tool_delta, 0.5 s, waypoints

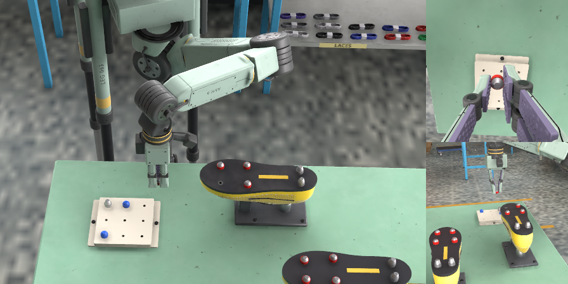R -80 1288 1004, -1 100 0, 5 0 -100, 15. Base. Camera 1460, 3 76 65, 100 -4 0

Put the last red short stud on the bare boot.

R608495468500501455493 B500500500
